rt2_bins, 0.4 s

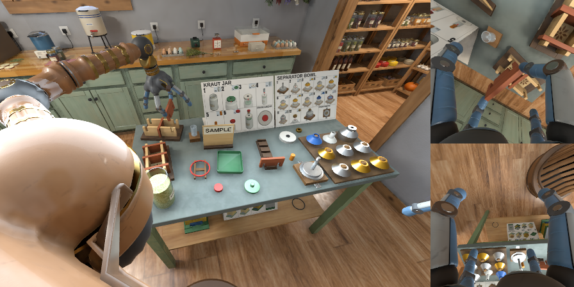R 584 -343 231, 0 0 -100, 0 100 0, 195, tips 0 -110 179, 109 0 179, 0 109 179, -109 0 179. L 575 721 201, 18 -5 -98, -83 -54 -12, 105, tips 0 62 178, 116 0 176, 0 -63 178, -122 0 175. Base. Head 37 44. Camera 100 52 689, 57 44 -70, 61 -79 0

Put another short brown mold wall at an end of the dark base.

0 128 128 128 128 128 128 0 128 128 128 128 128 128 128 128 128 128 128 128 128 129 91 127 128 139 136 128 128 128 128 128 128 128 128 128 128 128 128 128 128 128 128 128
